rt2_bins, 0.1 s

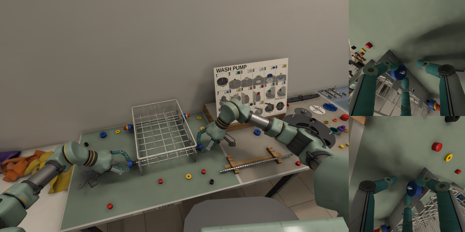R 512 15 905, -8 41 -91, -18 89 42, 43, tips 0 -32 147, 23 16 145, -23 16 145. L 437 391 901, 21 -60 -77, -4 78 -62, 44, tips 0 33 147, 22 -16 144, -23 -18 145. Base. Camera 42 176 1571, 72 -3 -69, -6 -100 -2

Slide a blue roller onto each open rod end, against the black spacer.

0 128 125 135 124 128 137 187 128 128 128 129 128 129 127 128 129 127 130 135 131 130 126 173 128 128 128 130 128 128 127 128 129 128 128 128
